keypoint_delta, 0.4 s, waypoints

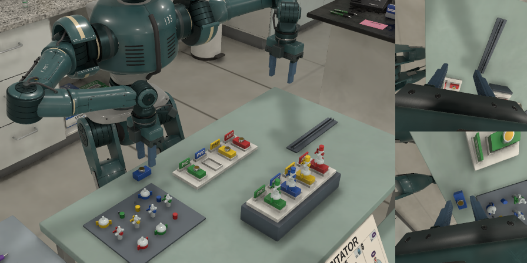R -133 886 1208, 0 100 -1, 65 -1 -76, 42. L 277 759 1488, -1 100 -1, 73 0 -68, 60. Base. Camera 946, 1 55 84, 100 -1 0

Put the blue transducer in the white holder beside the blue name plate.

R486509492496500498502501504 L500500500 B500500500
